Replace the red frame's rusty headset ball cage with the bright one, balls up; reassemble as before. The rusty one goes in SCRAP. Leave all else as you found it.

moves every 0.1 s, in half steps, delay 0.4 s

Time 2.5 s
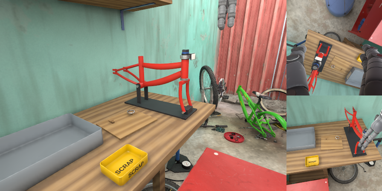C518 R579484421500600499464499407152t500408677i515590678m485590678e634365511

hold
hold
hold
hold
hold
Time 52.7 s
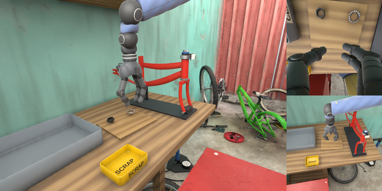C518 R486560425500600500571500571043t500467676i515532678m485532678e576435474

hold
Rt500499501i500501501m500501501
Rt500488504i500512504m500512504
Rt500468506i500528505m500528505
Rt500455502i500548501m500548501
Rt500455496i500546497m500546497
Rt500469494i500531495m500532495
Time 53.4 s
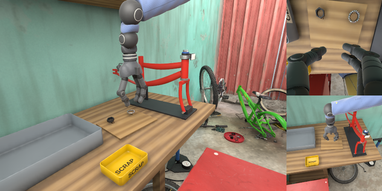C518 R487560425500600500571500571045t500466677i515533678m485533678e576435475

Rt500485496i500514496
hold
hold
R517474499t500506500i500495500m500495500
R533448501t500512500i500488500m500488500
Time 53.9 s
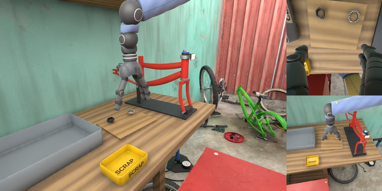C518 R486560425500600500571500571152t500410678i515588679m485588679e576435475

R551420506500498500500
R564404507t500509499i500490499m500491499
R571390508499496498500t500507499i500490499m500491499e545428548
R572386506t500506499i500489499m500490499
R575384507501496497500t500506500i500488500m500489500
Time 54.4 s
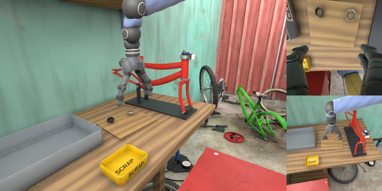C518 R491553426500600500571500571142t500417678i515581679m485581679e578431478

R575386507t500507500i500487500m500488500
R575388511499498498500t500508500i500487500m500488500
R577392517498496496500t500508500i500488500m500488500
R588408536t500508500i500488499m500488500e570444550
R594428555501496497500t500509500i500488494m500488497
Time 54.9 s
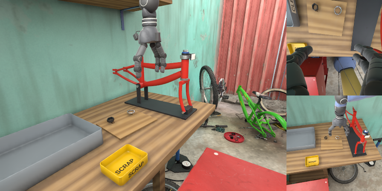C518 R510524428499600500568501573116t500427677i515565678m485566678e591412492

R598454575t500509500i500488489m500488492
R598472586500496496500t500510500i500486484m500488487
R595484588t500510500i500490488m500488485
R584488579501498497500t500511494i500496493m500496492e590500568
R558510553t500512489i500499498m500496495e563492540
